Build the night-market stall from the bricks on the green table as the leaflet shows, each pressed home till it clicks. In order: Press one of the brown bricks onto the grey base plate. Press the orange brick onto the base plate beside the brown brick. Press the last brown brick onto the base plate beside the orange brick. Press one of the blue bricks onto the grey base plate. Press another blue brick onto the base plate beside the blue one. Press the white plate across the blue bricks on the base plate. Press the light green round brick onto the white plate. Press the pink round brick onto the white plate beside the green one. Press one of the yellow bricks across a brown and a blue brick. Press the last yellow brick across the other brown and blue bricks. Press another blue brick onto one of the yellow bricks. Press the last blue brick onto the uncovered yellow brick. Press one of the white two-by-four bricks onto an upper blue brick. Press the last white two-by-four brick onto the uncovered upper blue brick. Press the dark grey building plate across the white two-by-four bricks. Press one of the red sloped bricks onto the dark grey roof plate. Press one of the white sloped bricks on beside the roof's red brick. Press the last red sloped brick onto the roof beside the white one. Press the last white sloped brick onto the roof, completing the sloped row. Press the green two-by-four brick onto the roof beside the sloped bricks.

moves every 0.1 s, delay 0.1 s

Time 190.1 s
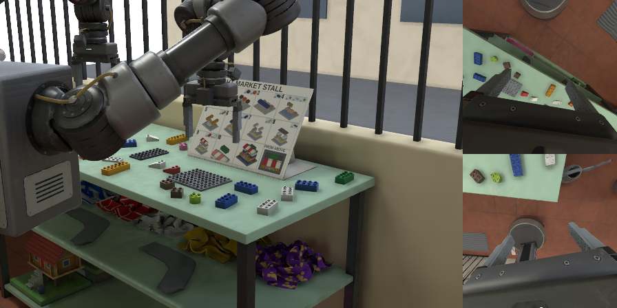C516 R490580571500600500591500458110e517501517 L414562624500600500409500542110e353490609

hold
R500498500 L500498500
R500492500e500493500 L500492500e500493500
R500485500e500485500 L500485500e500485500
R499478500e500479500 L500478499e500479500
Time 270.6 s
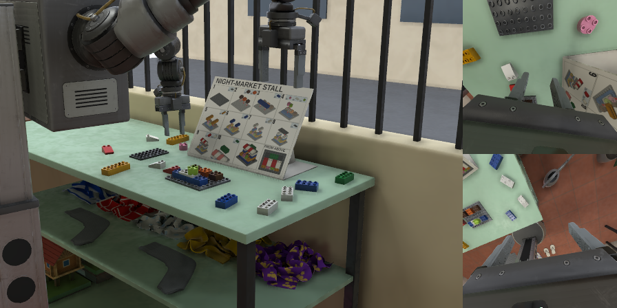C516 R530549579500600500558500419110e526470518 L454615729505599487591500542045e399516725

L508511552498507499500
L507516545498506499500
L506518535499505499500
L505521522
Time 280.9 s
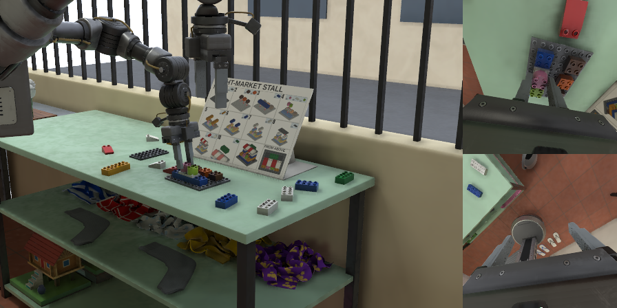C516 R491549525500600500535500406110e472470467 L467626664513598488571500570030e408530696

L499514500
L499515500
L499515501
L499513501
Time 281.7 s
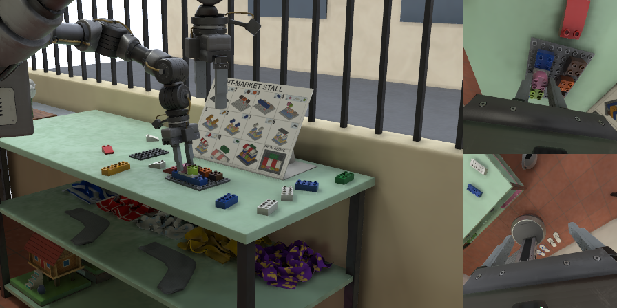C516 R491549525500600500535500406110e472470467 L467627665513598488571500570031e408531696

hold
hold
hold
hold
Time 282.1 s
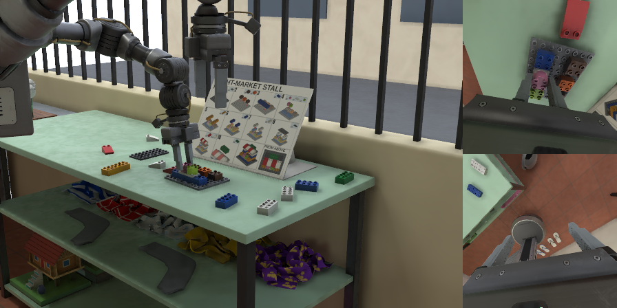C516 R491549525500600500535500406110e472470467 L467626664512598488571500571031e408531696

L500500500500500500514
hold
hold
hold
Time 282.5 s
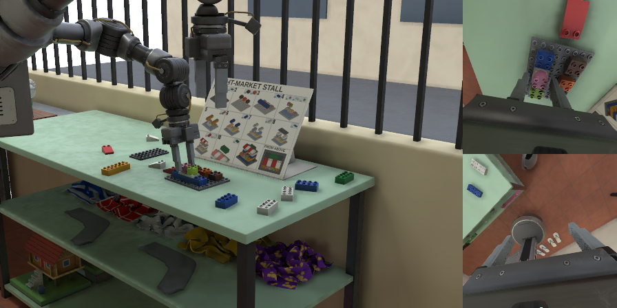C516 R491549525500600500535500406110e472470467 L467627664512598488571500571045e409531696

L500498501
L500488501
L498478501500501500500
L491470503501506500500
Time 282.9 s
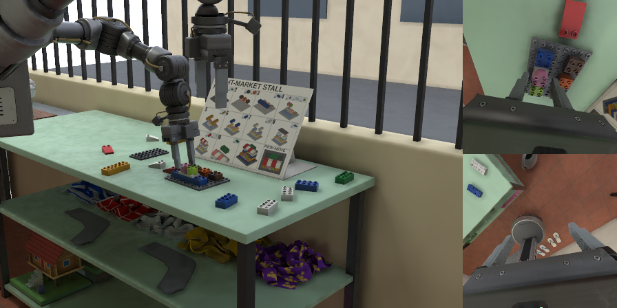C516 R491549525500600500535500406110e472470467 L467623665512598488571500570045e408530696

L482469506501513501500
L472478511502520502500
L464492515502525502500e480485515
L460502517503528502500
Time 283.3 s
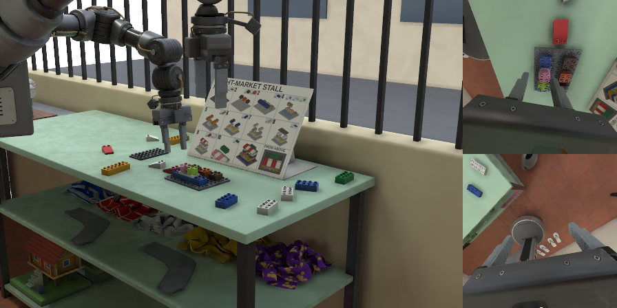C516 R491549525500600500535500406110e472470467 L458613668508599488585499553045e403522701

L459506517503528502500
L459508517503528502500
L460508517504528501500
L459508517504528500500
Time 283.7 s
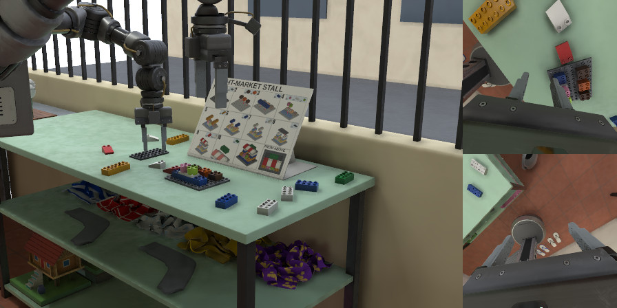C516 R491549525500600500535500406110e472470467 L441615675501600490599500515045e393519706

L460508517503528500500
L460508518503528500500
L462509517504528499500e470498509
L463510516504527499500e471499508
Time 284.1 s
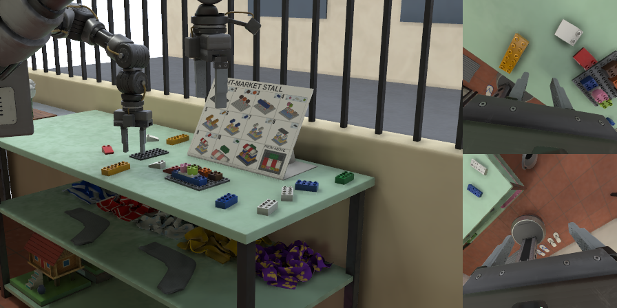C516 R491549525500600500535500406110e472470467 L424619683499600496597500474045e380520711

Re500500500 L466512515503525499500e470504507
L475514511502518499500
L485515507501511500500
L493510503501505500500
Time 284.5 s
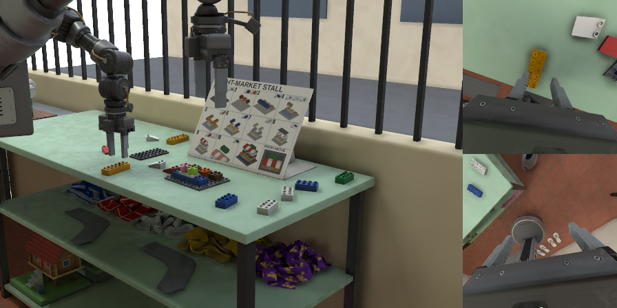C516 R491549525500600500535500406110e472470467 L411624688500600500583500445045e368521714

L499504501
hold
hold
L498505501
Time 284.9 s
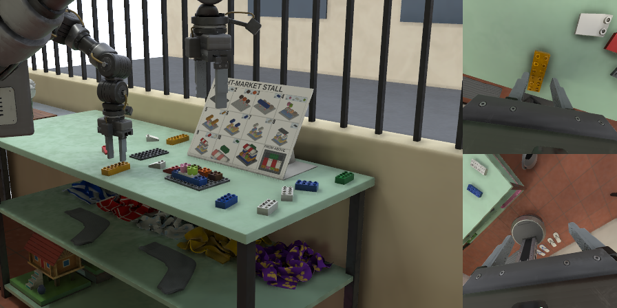C516 R491549525500600500535500406110e472470467 L410626689500600500582500443045e367522714

L496512502500501500500
L497517502
L499518501
L500513500
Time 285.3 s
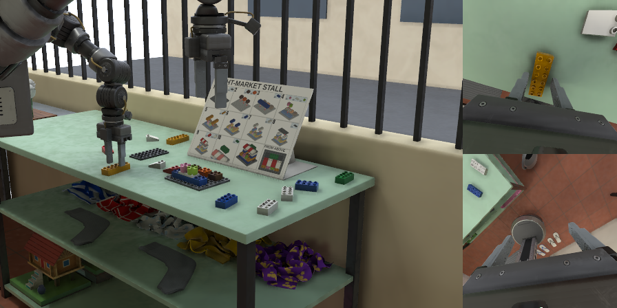C516 R491549525500600500535500406110e472470467 L409633689500600500581500442045e368526714

L499508500
hold
hold
hold
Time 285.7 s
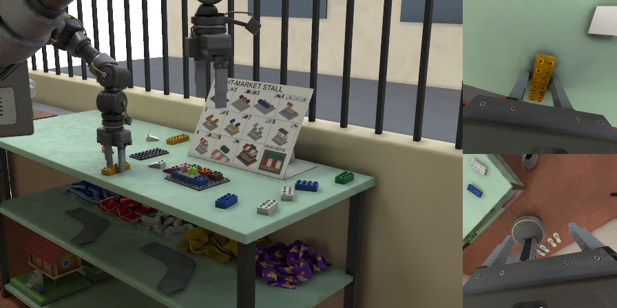C516 R491549525500600500535500406110e472470467 L409635689500600500581500442045e368527714

L501500500500500500460
L501500500500500500460
L500500500500500500460
L499500500500500500469
hold
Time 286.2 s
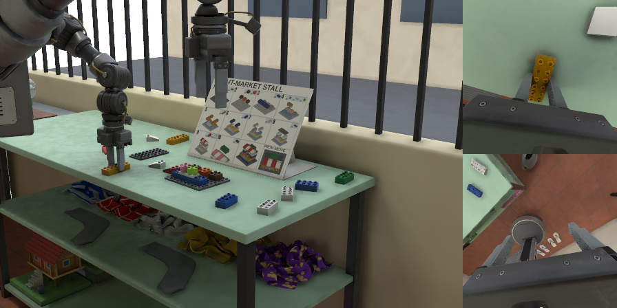C516 R491549525500600500535500406110e472470467 L409635689500600500582500442031e368527714

hold
L501494499
L503484499
L513476497500501500500
L527472494500502500500
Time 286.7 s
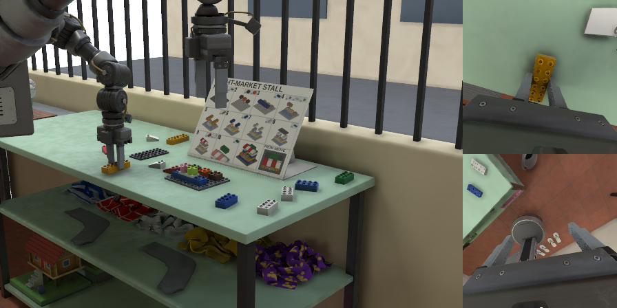C516 R491549525500600500535500406110e472470467 L410631689500600500581500442031e368524714

L541475490500504501500e538485492
L551482488500505501500e549486487
L557487488500505500500
L558488487500505500500
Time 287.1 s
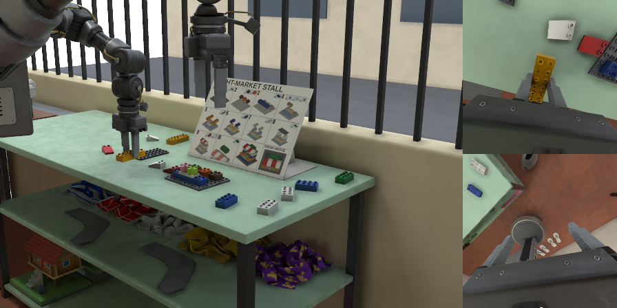C516 R491549525500600500535500406110e472470467 L425622686500600500578500438031e381520711

L557489487500505500500
L556489487500505499500
L553491487500505499500
L549495488500504499500
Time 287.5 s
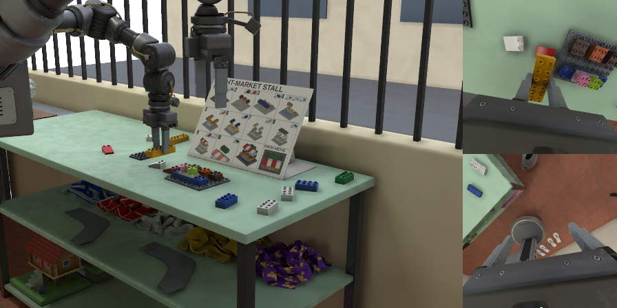C516 R491549525500600500535500406110e472470467 L450617680500600500574500432031e401518701

L538502491500503500500
L521510496
L509511499
hold
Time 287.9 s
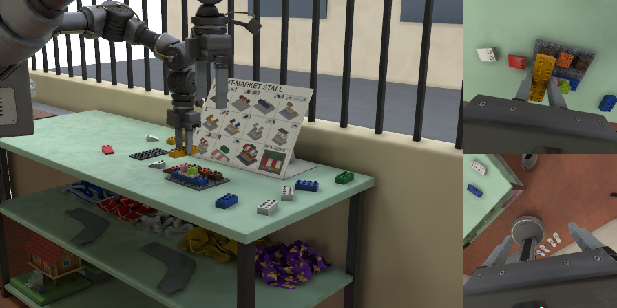C516 R491549525500600500535500406110e472470467 L466619676499600500571500429031e415520691

L500501500
hold
hold
L501508500
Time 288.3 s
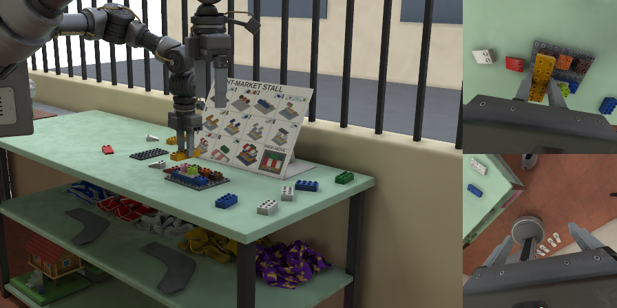C516 R491549525500600500535500406110e472470467 L466619676500600500571500429031e415520691

L501517500
L500518500
L501513499e503504496
L501507499e503501497
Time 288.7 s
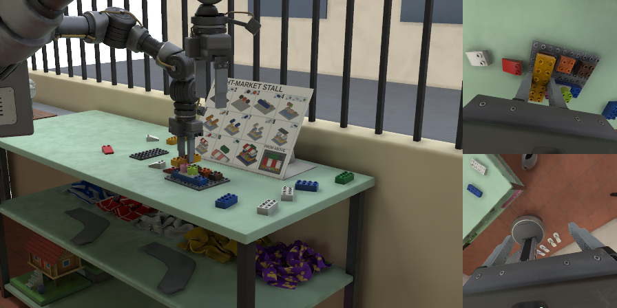C516 R491549525500600500535500406110e472470467 L467625676500600500571500429031e417524690

L501504499
L500503499
L500504500
L499508500
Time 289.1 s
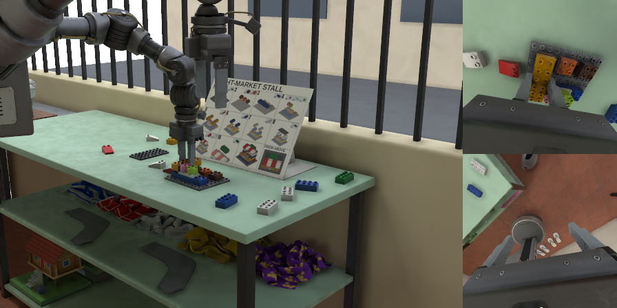C516 R491549525500600500535500406110e472470467 L467627676500600500571500429031e417525689

L499512500
L499517500500500500500
L499520500
L499518500
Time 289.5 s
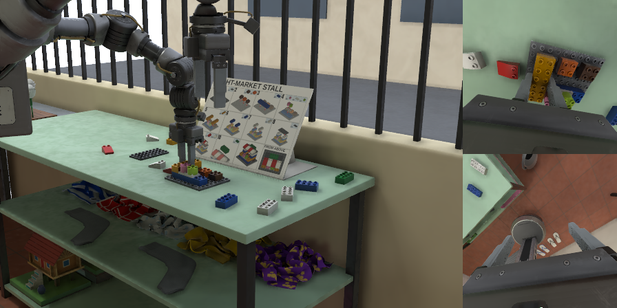C516 R490549524500600500535500406110e472470467 L467629676501600501571500429032e418527689

L499514500
L499504500
L499496500
L499494500
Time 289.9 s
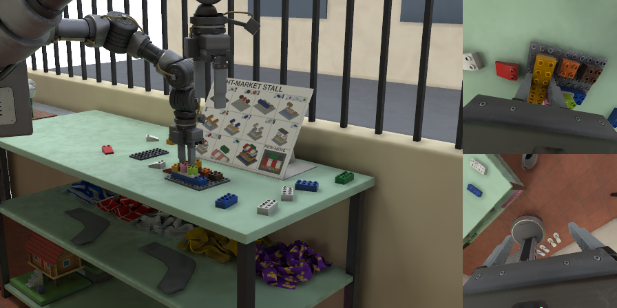C516 R491549525500600500535500406110e472470467 L467630676500600501571500429031e417527689

hold
hold
hold
hold
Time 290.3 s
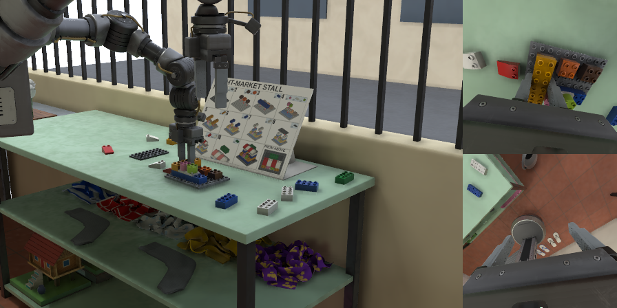C516 R491549525500600500535500406110e472470467 L467629676500600500571500429031e417526689

L500502500
L500503500
L500502500
hold
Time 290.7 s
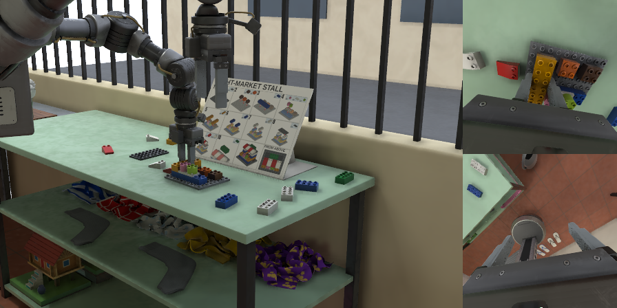C516 R491549525500600500535500406110e472470467 L467629676500600500571500429031e417526689

hold
L500500500500500500513
hold
hold
hold
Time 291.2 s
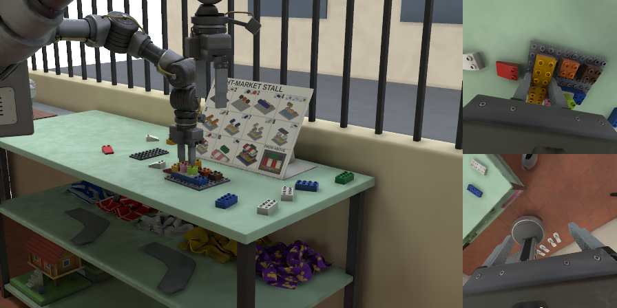C516 R491549525500600500535500406110e472470467 L467630676500600500571500429044e417527689

L500497500
L500487500
L498474501
L491464504
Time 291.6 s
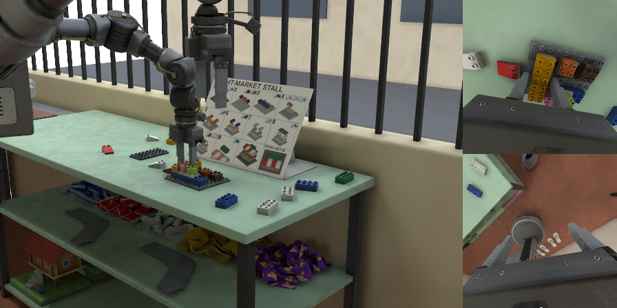C516 R491549525500600500535500406110e472470467 L467627676500600500571500429044e417525689

L482461508500498500500
L467471515500496500500
L453485522500495500500
L444497527499494500500e449493531
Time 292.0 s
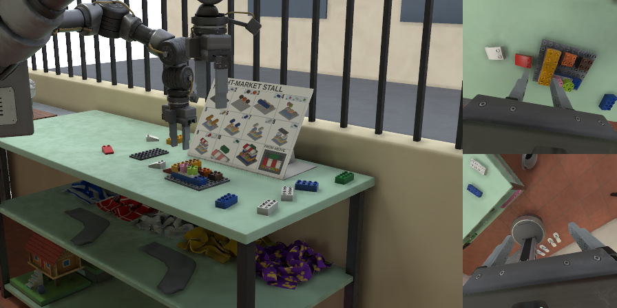C516 R491549525500600500535500406110e472470467 L460613679500600501573500431044e408516697

L441501528499494501500
L440501528500493501500
L440501527500493500500
L442501526500494500500
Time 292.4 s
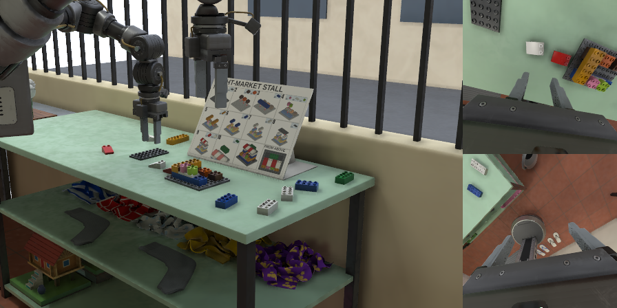C516 R491549525500600500535500406110e472470467 L435612691500600500579500438044e385514709

L445501525500494501500
L457502521500495501500
L469501515500497500500
L485500507
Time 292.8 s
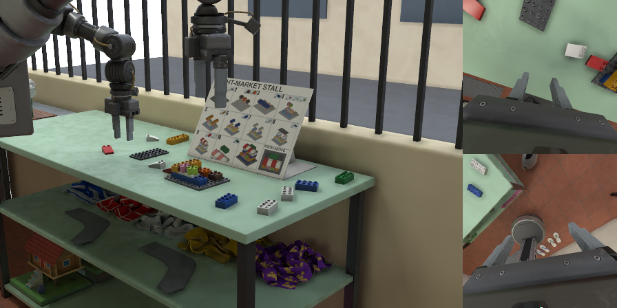C516 R491549525500600500535500406110e472470467 L413613701500600500584500445044e361516715

hold
hold
hold
hold
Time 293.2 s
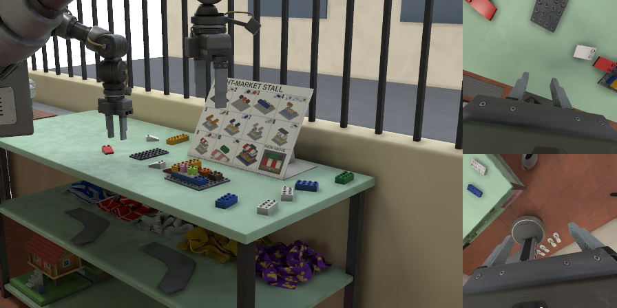C516 R491549525500600500535500406110e472470467 L409613703500600500584500446044e356517715

L499500500
L499500500
L499500500
hold
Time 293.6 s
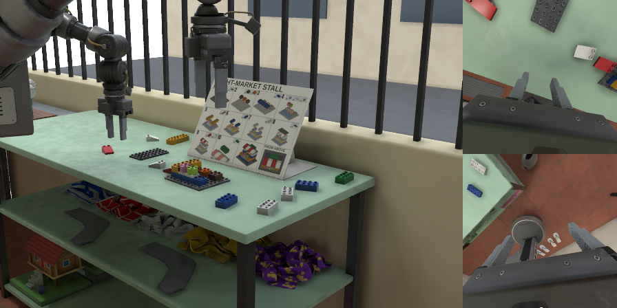C516 R491549525500600500535500406110e472470467 L409613703500600500584500446044e356517715

hold
B501500500
B508500505
B522500513
B537501522
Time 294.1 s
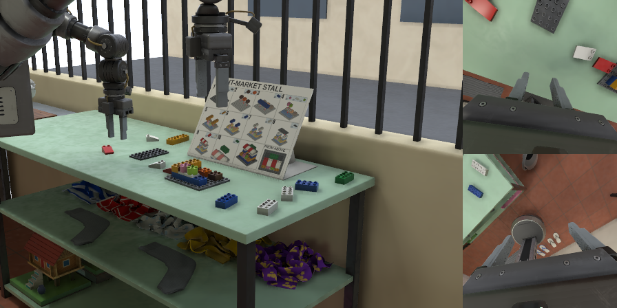C516 R494548527501600500536500407110e477470470 L410612704501600501585500447044e358517717

L504503503 B548501530
R506503505 L504503504499499501500 B555502534
L500501502 B558502534
B553502531
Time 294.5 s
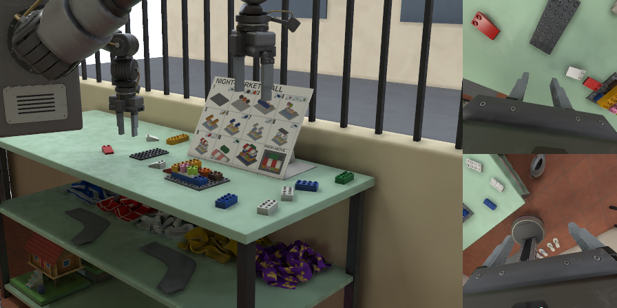C516 R515549547500600500543500410110e497470484 L416613717500600500589500455044e362517722

B545502525
B533501519
R497498496 L499498498 B519501510
B505501499
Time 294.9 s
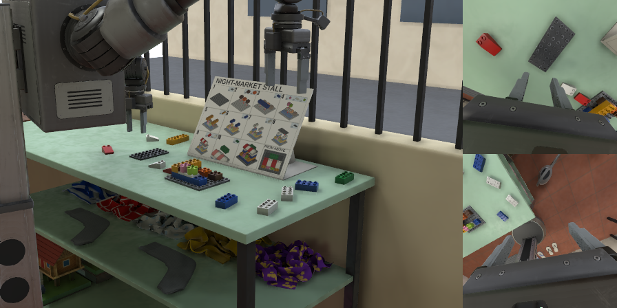C516 R532549565500600500550500413110e521470504 L421613727500600499592500461044e366517730

B499501484
B499501467
R500500498 L501499498 B500501452
B500501440
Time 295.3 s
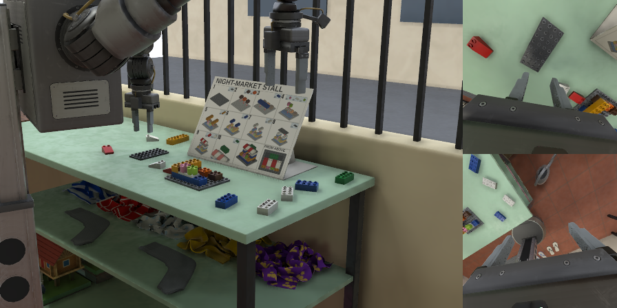C516 R530548553500600500542500409110e516470494 L433613724500600500589499454044e380517732

R503502499 L504501500500501501500 B500501433
B500501430
B500501430
B500501435
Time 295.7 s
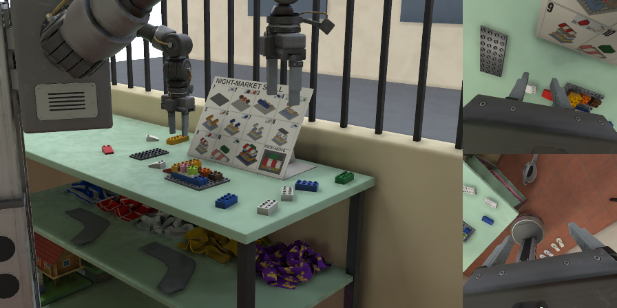C516 R524549525500600500523500403110e498470471 L465613713500600500577500436044e415517732

B500501445
B500501456
B501501470
L498500501 B501501487
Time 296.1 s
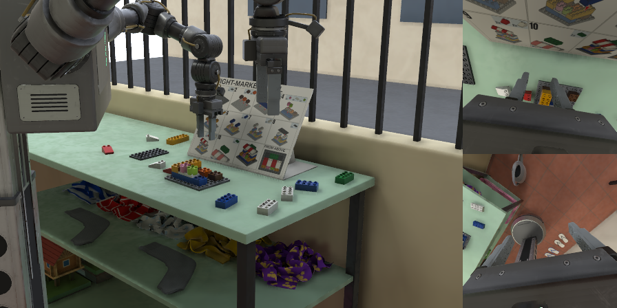C516 R517549508500600500509500400110e483470458 L484613702499600500567500426044e436517728

R500499502
hold
hold
hold
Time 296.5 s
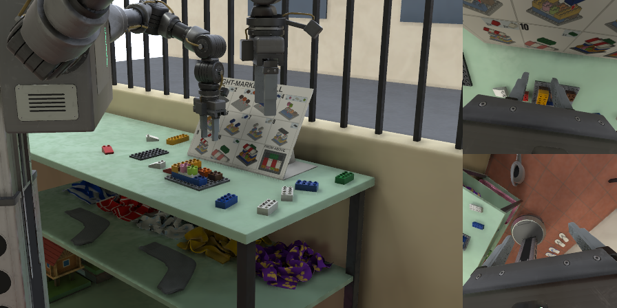C516 R516549509500600500509500400110e483470458 L484613702500600500567500426044e437517727

hold
hold
hold
hold
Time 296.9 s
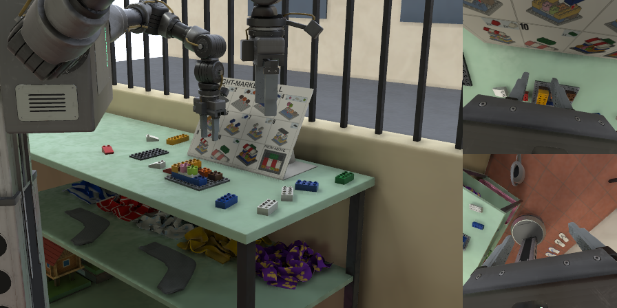C516 R517549508500600500509500400110e483470458 L484613702500600500567500426044e437517728

L494501509500499500500 B500500500
L487502520500498500500
L476504530500497500500
L467505536500497500500
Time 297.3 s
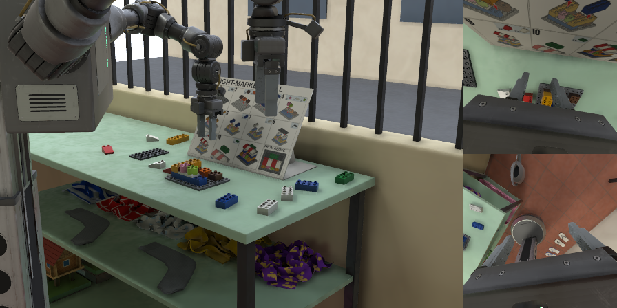C516 R517549508500600500509500400110e483470458 L481614707499600500568500427044e433518729

L457505537500496500500
L452504534500496500500
L448504528500496500500
L447505524500496500500
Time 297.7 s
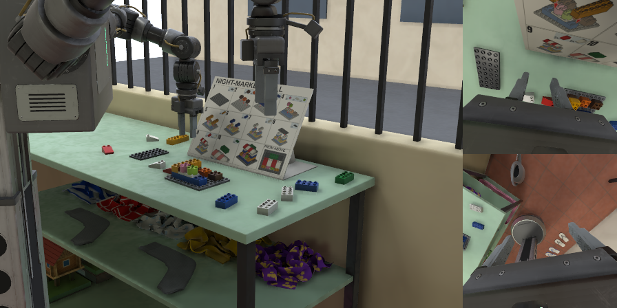C516 R517549509500600500509500400110e483470458 L459616724500600499573500431044e405522732

L448505526501496500500
L452505531501497500500
L461505539500496500500e467498494
L473505546500496500500
